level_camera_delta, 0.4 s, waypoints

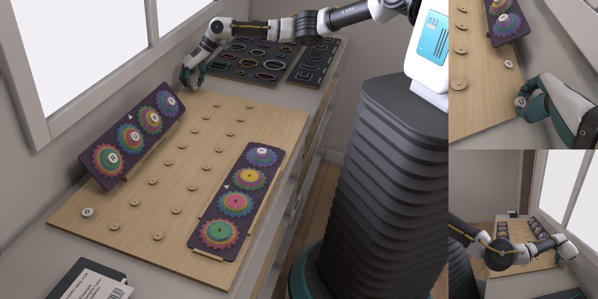R -96 716 1325, -2 100 -1, -89 -2 -46, 21, tips 15 29 124, 24 64 125, 6 65 124, -9 40 59, -21 40 54. Base. Camera 756, 1 61 79, 100 -2 0

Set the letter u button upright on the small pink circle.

R513468484502509489485t502513496i498492498m500495498r500500500l500501498 B500500500
